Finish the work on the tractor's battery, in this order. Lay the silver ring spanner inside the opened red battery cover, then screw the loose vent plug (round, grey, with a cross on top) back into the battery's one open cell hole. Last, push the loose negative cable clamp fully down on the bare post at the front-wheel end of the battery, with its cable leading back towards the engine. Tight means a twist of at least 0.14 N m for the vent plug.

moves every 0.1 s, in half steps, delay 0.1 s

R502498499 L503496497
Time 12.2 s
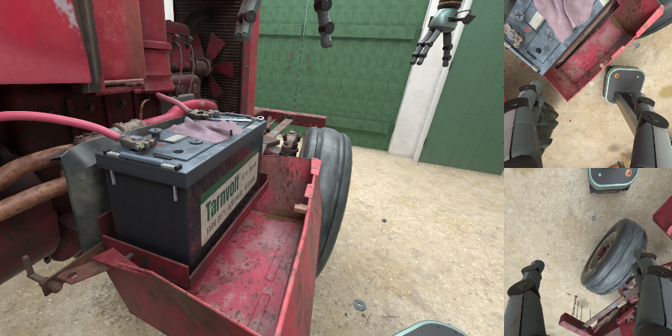C523 R648492479500600500408500461126t500425646i512574647m488574647e679446407 L512488361500600500592500539126t500575645i512426647m488426647e514394290

R502504499 L503502497e501508498
R502518499e499518502 L502516499e502526499
R502534499e499534502 L502534499e505546497
R502544499e499544502 L502544499e505560495
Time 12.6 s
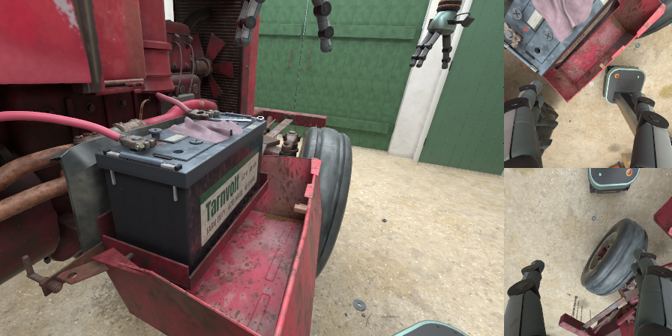C523 R648496479501600500408500461126t500425646i512574647m488574647e679450407 L512493361500600500592500539126t500575645i512426647m488426647e515399290

R502542501e499544502 L502540499e502548499
R502534499e499538502 L502532499e495528503
R502514499 Le495510505
L503500497
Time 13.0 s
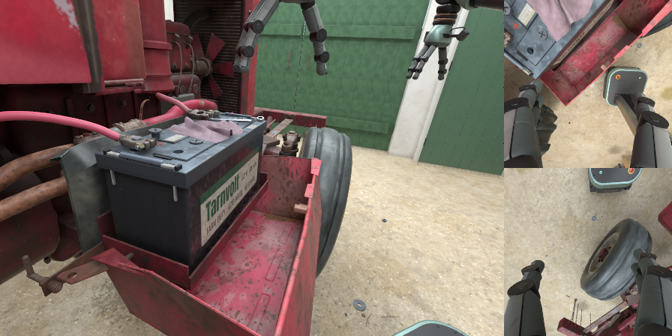C523 R648503479501600500408500461126t500425646i512574647m488574647e679458407 L512500361500600500592500539126t500575645i512426647m488426647e514405290

hold
hold
hold
hold
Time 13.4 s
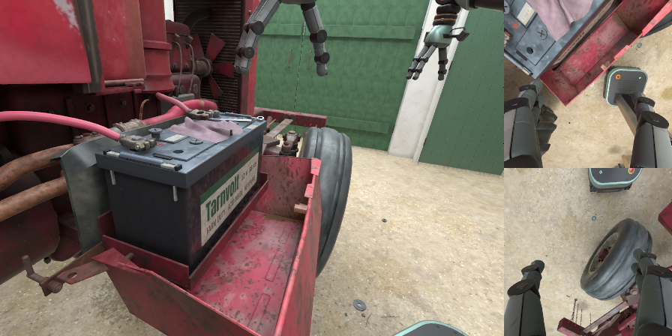C523 R648503479501600500408500461126t500425646i512574647m488574647e679457407 L512500361500600500592500539126t500575645i512426647m488426647e514405290

hold
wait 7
L501500511502518501500t500497500i500504500m500504500
L499506527506538502500t500488500i500512500m500512500
L496512545508558500500t500488500i500512500m500512500
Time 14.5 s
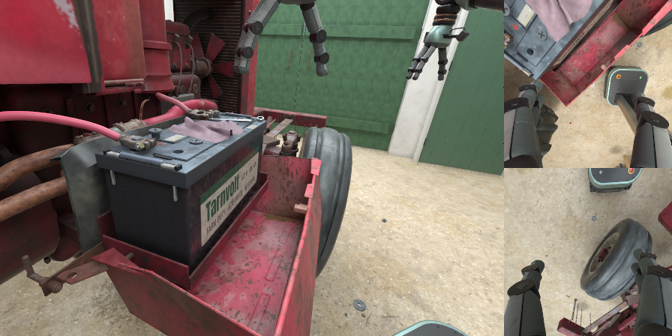C523 R648503479501600500408500461126t500425646i512574647m488574647e679457407 L511500362500600500594500535126t500574646i512427647m488427647e515408289

L493514556508574502500t500490500i500511500m500511500
L493516564510582503500t500493500i500511500m500511500
L492516566510586503500t500494500i500511500m500511500
L492516566512586503500t500494500i500511500m500511500
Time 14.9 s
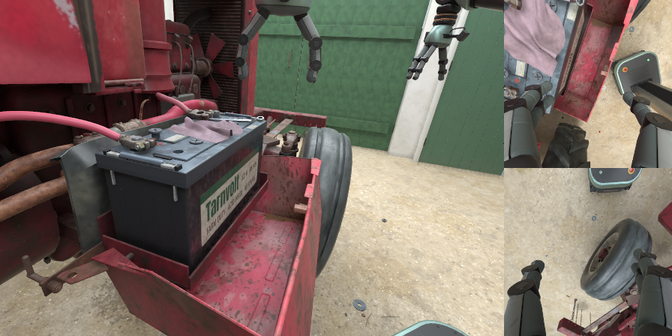C523 R648503479501600500408500461126t500425646i512574647m488574647e679457407 L509503375502600507598500479098t500560646i512444647m488444647e529438296

L491516564512586503500t500494499i500511498m500511498
L491516562511584505500t500493500i500511494m500511494
L491516564514586508500t500492499i500512488m500512488
L491516564516584511500t500491498i500513486m500513486
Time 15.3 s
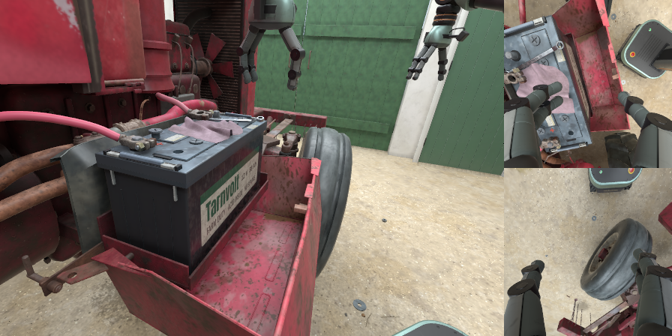C523 R648503479501600500408500461126t500425646i512574647m488574647e679457407 L507507389506599513567505426076t500552646i512459643m488459643e535449310

L491516562515582512500t500491495i500511490m500511490
L491516564515584512500t500491492i500510495m500510495
L491518562514580510500t500490488i500508498m500508498
L494524552512564508500t500489488
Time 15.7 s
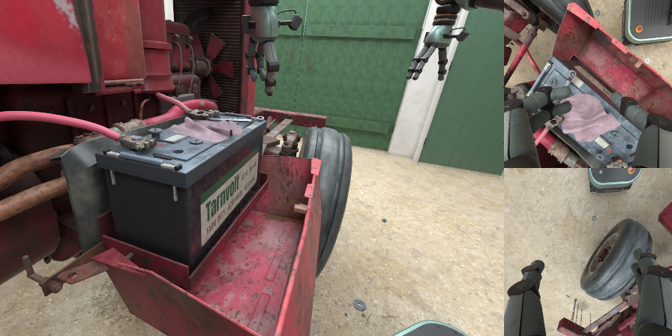C523 R648503479501600500408500461126t500425646i512574647m488574647e679457407 L505511403508598519513518403049t500539639i512473631m488473631e539453324

L500532539509544506500t500491493
L504536524505524505500t500493497i500501500m500501500
L506532510501510502500t500494499
L504518501t500504503i500502500m500502500
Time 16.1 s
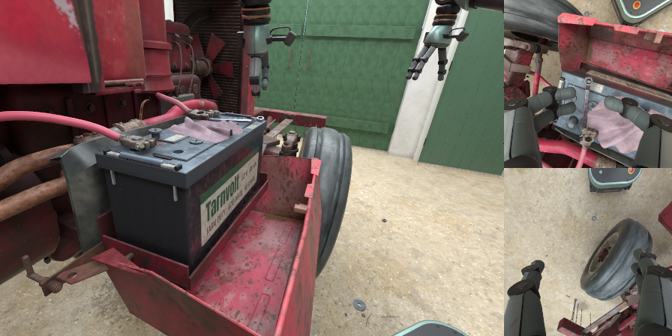C523 R648503479501600500408500461126t500425646i512574647m488574647e679458407 L504518411511597521486523404035t500529630i512477630m488477630e541454331

Lt500497500i500500501m500500501
Li500499500m500499500
Li500499500m500499500
hold
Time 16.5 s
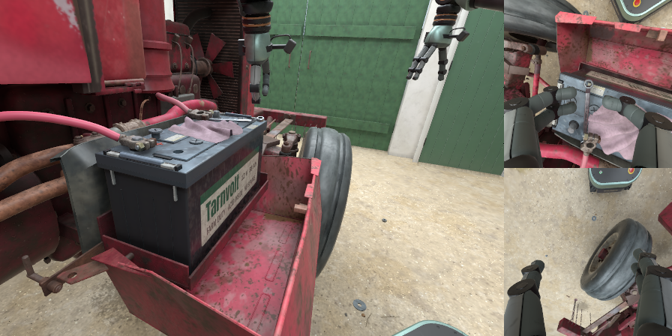C523 R648503479500600500408500461126t500425646i512574647m488574647e679458407 L504520411511597521485523404032t500526630i512477631m488477631e542455333

hold
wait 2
L503494497
hold
hold
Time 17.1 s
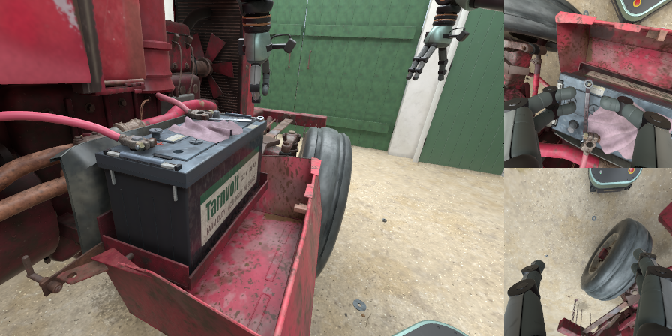C523 R648503479501600500408500461126t500425646i512574647m488574647e679457407 L504520411511597521485523404031t500524630i512477631m488477631e542455332

hold
L505514504498500501500
L509530506495500505500
L510540509492500506500
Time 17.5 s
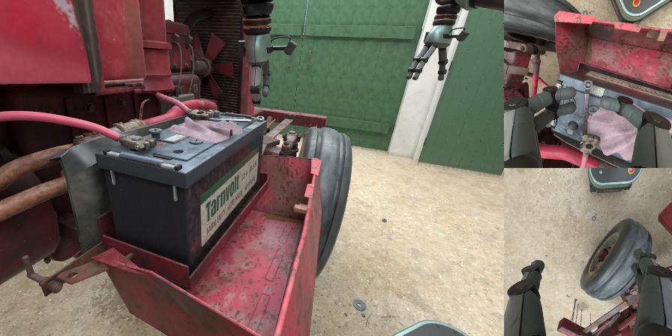C523 R648503479501600500408500461126t500425646i512574647m488574647e679457407 L505523411510598519485521403031t500524630i512477631m488477631e544455334

L508538508492502506500
L507530506
L505524504
L504520501
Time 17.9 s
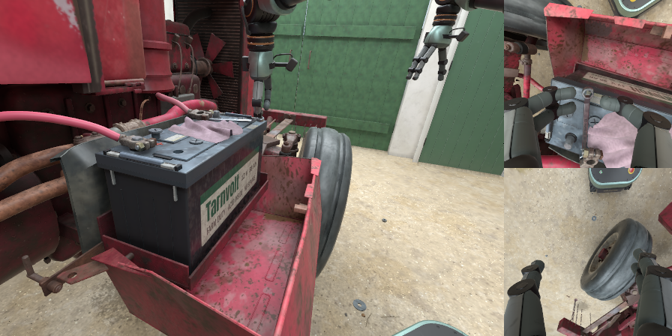C523 R648503479500600500408500461126t500425646i512574647m488574647e679457407 L506531413508598516483517403031t500524630i512477631m488477631e546456340

L502516501
L502508501
hold
hold
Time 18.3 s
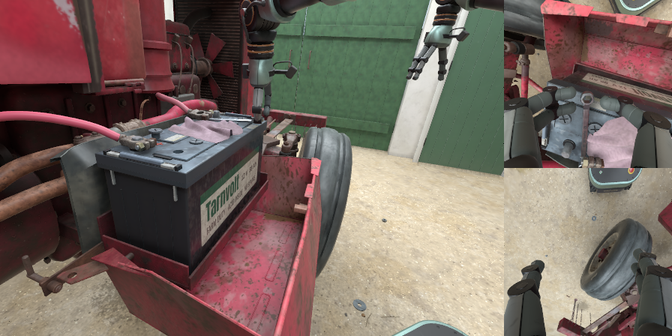C523 R648503479500600500408500461126t500425646i512574647m488574647e679458407 L506533413508598516483517403031t500524630i512477631m488477631e547456341

hold
Lt500496500i500504500m500504500
Li500505500m500505500
L501498498t500496500i500505500m500505500
Lt500497500i500505500m500505500
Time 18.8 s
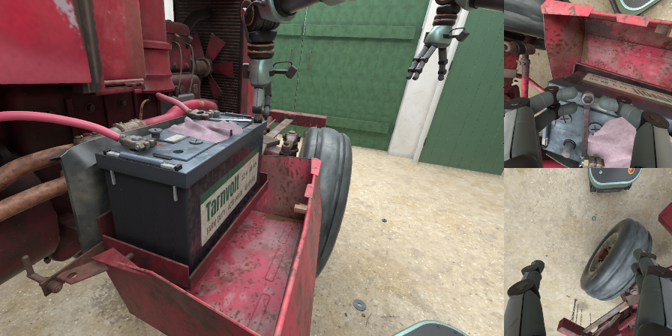C523 R648503479500600500408500461126t500425646i512574647m488574647e679458407 L506533413507598516483517403024t500521630i512480631m488480631e547456341

Lt500497500i500505500m500505500
Lt500497500i500505500m500505500
Lt500497500i500505500m500505500
Lt500496500i500505500m500505500
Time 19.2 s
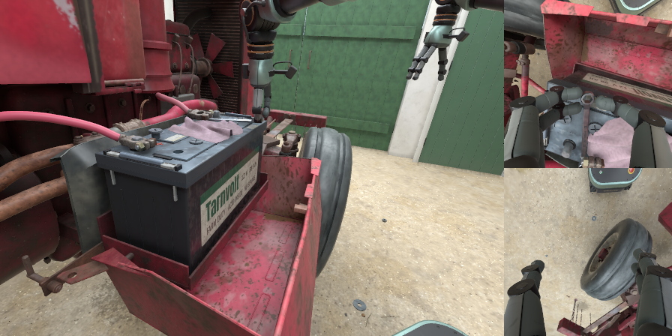C523 R648503479500600500408500461126t500425646i512574647m488574647e679458407 L506533413507598516483517403015t500518630i512486631m488486631e547456341

Lt500496500i500505500m500505500
Lt500496500i500505500m500505500
Lt500499499i500502499m500502499
Lt500495496i500504497m500504497
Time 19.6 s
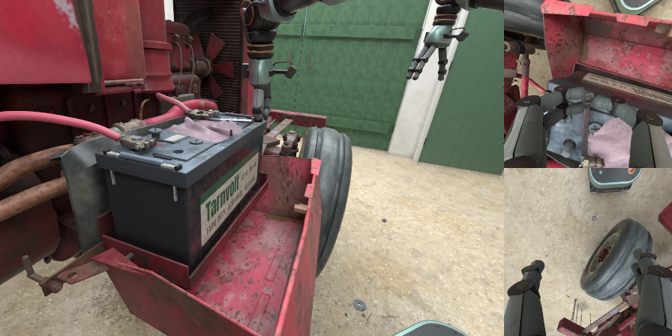C523 R648503479500600500408500461126t500425646i512574647m488574647e679457407 L506533414507598516483517403010t500516631i512489632m488489632e547456341

Lt500491493i500506495m500507495
Lt500490493i500507495m500508495
Lt500491494i500506496m500507496
hold
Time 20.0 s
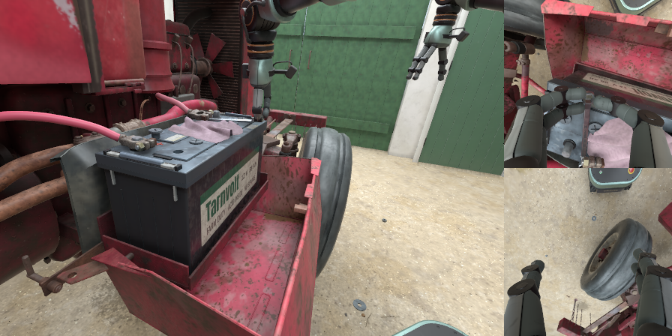C523 R648503479500600500408500461126t500425646i512574647m488574647e679457407 L506533413507598516483517403010t500516630i512489631m488489631e547456341

hold
L516498496
L528498495
L538498492
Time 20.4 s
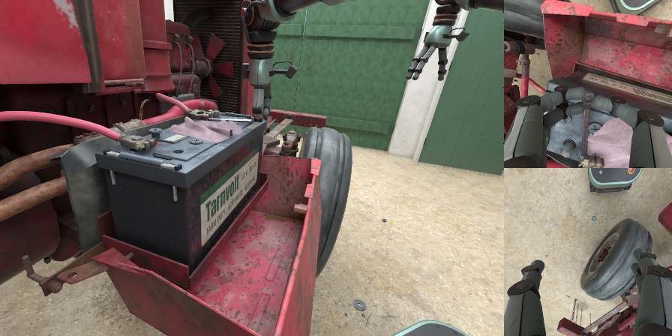C523 R648503479501600500408500461126t500425646i512574647m488574647e679457407 L507533413507598516483517403010t500516630i512489631m488489631e547456341

L539496492498500501500
L539500494491498504500t500493496i500505497m500506497
L534502497486498507500
L530506498481500509500m500506496
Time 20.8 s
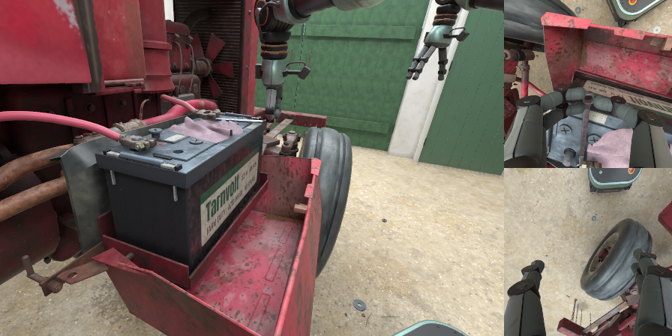C523 R648503479501600500408500461126t500425646i512574647m488574647e679458407 L515533412505599512484512402010t500516630i512489631m488489631e554460339

L523506498478500511500
L515502500486500507500
hold
hold
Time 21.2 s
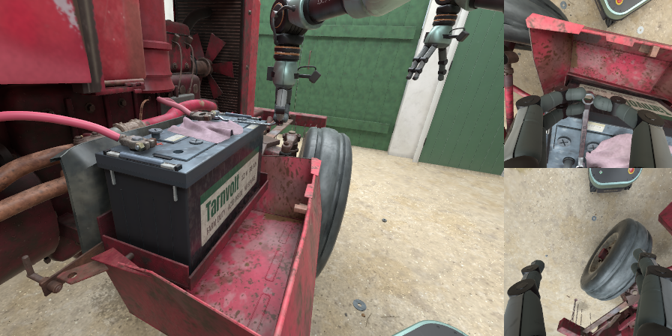C523 R648503479500600500408500461126t500425646i512574647m488574647e679457407 L519535412500600500483500401010t500516630i512489631m488489631e557460343

hold
hold
Lt500496498i500503498m500503498
Lt500501500i500501500m500501500
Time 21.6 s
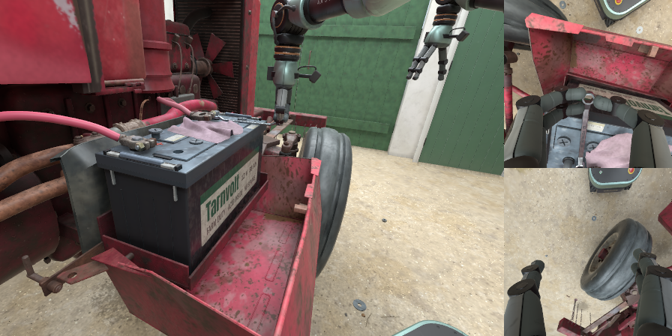C523 R648503479500600500408500461126t500425646i512574647m488574647e679458407 L519535412500600500483500401010t500516630i512489631m488489631e557460344

Lt500502500i500498500m500498500
Lt500503500i500497500m500497500
Lt500505500i500493500m500493500
Li500492500m500492500
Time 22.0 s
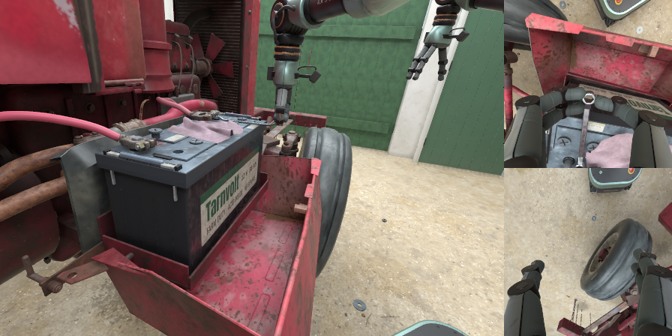C523 R648503479500600500408500461126t500425646i512574647m488574647e679457407 L519535412500600500483500401014t500518630i512488631m488487631e557460344

Lm500494500
hold
hold
hold
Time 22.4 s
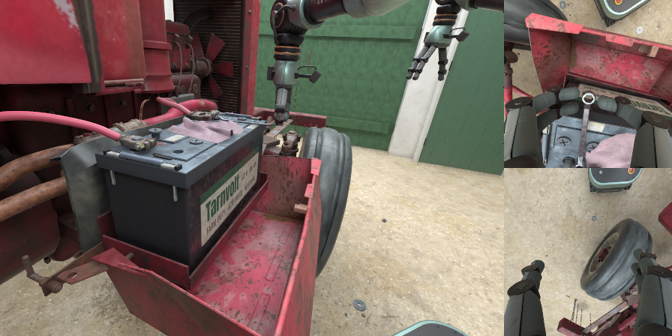C523 R648503479500600500408500461126t500425646i512574647m488574647e679457407 L519535412500600500483500401024t500522630i512481631m488480631e557460344

hold
Lt500499500
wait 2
L498484499t500498499i500501499m500502499
L492472500t500495497i500504498m500504498
L472476505500502500500t500498499i500501499m500502499
L450490509500504500500t500496498i500504499m500504499
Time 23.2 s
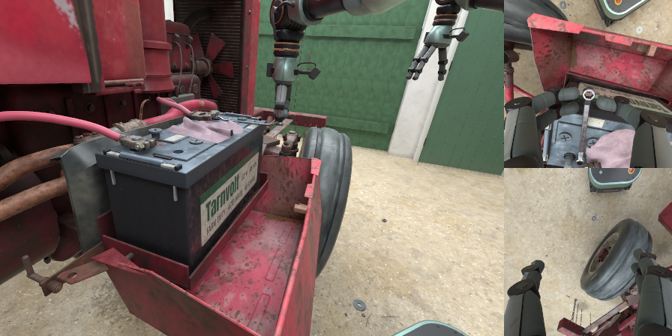C523 R648503479500600500408500461126t500425646i512574647m488574647e679457407 L518532412500600500483500401021t500519629i512481630m488481630e557460343

L436496516500506500500t500502501i500499501m500499501
L436498516500506500500t500499500i500502500m500502500
L438500514t500502502i500499501m500499501
L445504510499504502500t500501501
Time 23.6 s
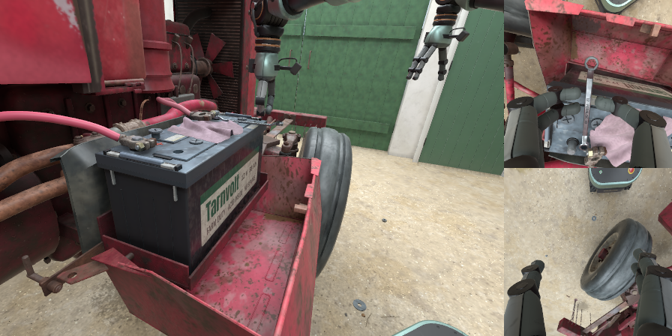C523 R648503479501600500408500461126t500425646i512574647m488574647e679457407 L504531415500600500479500402017t500518628i512483630m488483630e547452353

L467512506
L485520500
L501520498
L502514499
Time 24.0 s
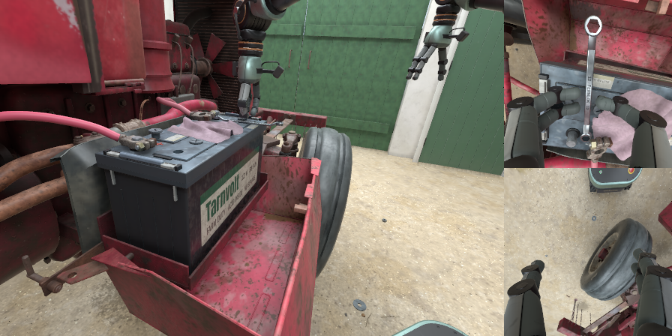C523 R648503479500600500408500461126t500425646i512574647m488574647e679458407 L497535417500600500478500402019t500519629i512483630m488483631e544446359

L502508499
hold
hold
hold
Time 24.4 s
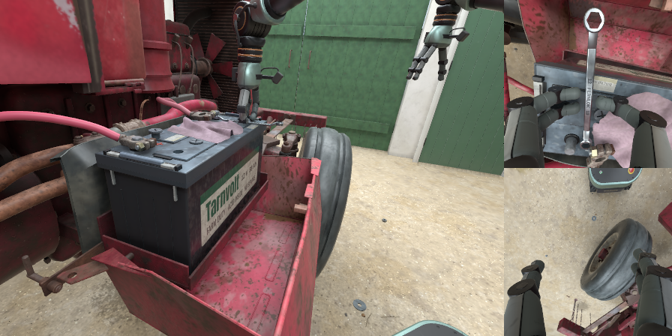C523 R648503479500600500408500461126t500425646i512574647m488574647e679458407 L497537417500600500478500402019t500519629i512483630m488483631e544446361

Lt500495500i500505500m500505500
hold
Lt500495500m500505500
Lt500497500i500505500m500505500
Lt500497500i500505500m500505500
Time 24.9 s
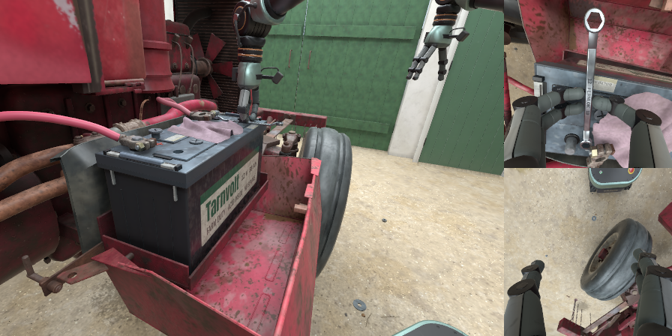C523 R648503479500600500408500461126t500425646i512574647m488574647e679458407 L497537417500600500478500402008t500513629i512488630m488488631e544446360

L503496497t500497500i500505500m500505500
Lt500496500i500505500m500505500
Lt500500499i500501499m500501499
Lt500498498i500502498m500502498
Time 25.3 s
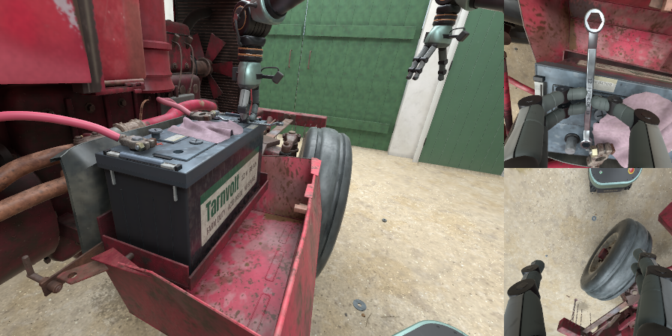C523 R648503479500600500408500461126t500425646i512574647m488574647e679458407 L497537417500600500478500402004t500512630i512491631m488491632e544446360

Lt500497497i500503497m500503497
Li500502498
L502496499t500496497i500503498m500504498
Lt500496498
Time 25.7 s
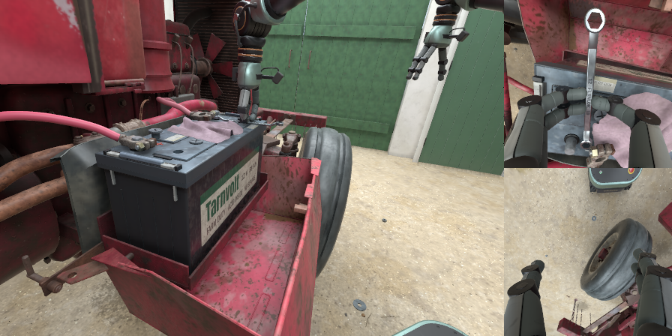C523 R648503479500600500408500461126t500425646i512574647m488574647e679458407 L497537417500600500478500402005t500513629i512491630m488491631e544446360

hold
hold
L514496495t500494497i500505498m500505498
L527494493
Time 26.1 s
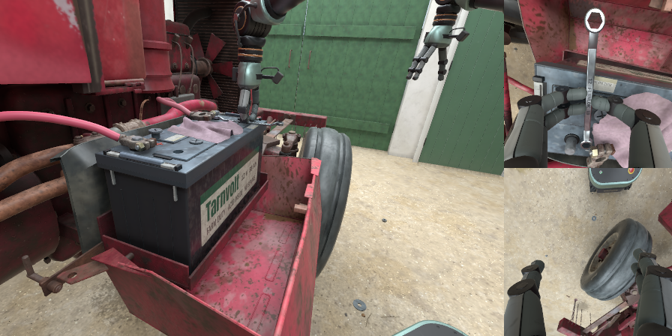C523 R648503479500600500408500461126t500425646i512574647m488574647e679458407 L498537417500600500478500402005t500513630i512491630m488491631e544446360

L534494489m500505497
L534492489
L534492491
L533490492
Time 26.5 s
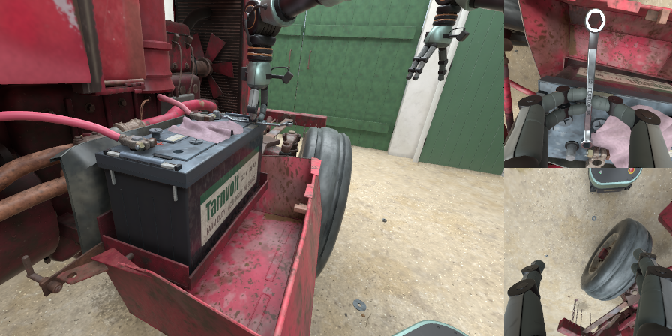C523 R648503479500600500408500461126t500425646i512574647m488574647e679458407 L505536415500600500478500402004t500513630i512491631m488491631e549453353

L534484491
L534476491
L536466489
L535460487500494500500
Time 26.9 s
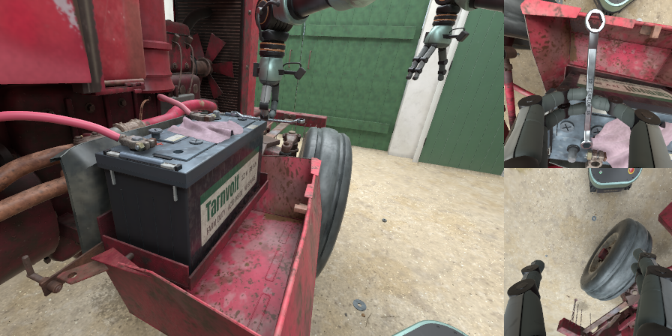C523 R648503479501600500408500461126t500425646i512574647m488574647e679458407 L511533414500600500478500402004t500513630i512491631m488491631e552456348

L531466479501476498500
L522476471501458498500
L515486467500446500500
L509492467500444500500
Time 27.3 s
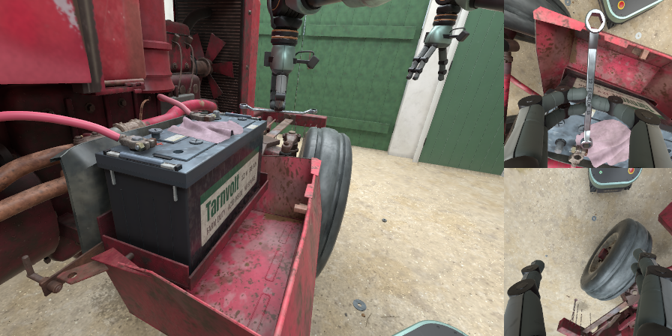C523 R648503479500600500408500461126t500425646i512574647m488574647e679458407 L516527409500600500499500400004t500513630i512491631m488491631e555460340

L507496467500442500500
L506496464500442500500
L508496465501440498500
L507496467501442498500
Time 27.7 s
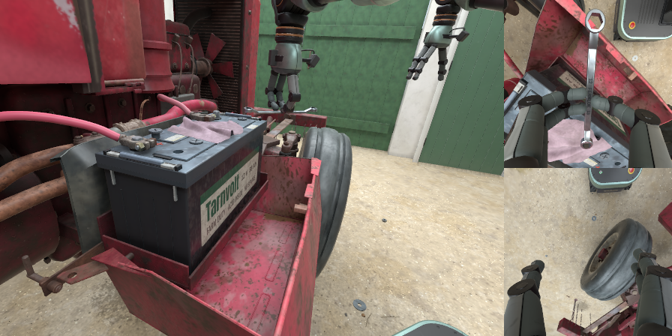C523 R648503479500600500408500461126t500425646i512574647m488574647e679457407 L518526401500600500546500411004t500513630i512491631m488491631e555462330

L507496467500442500500t500493495
L508496465500440500500
L508496465500440500500
L507496467500442500500
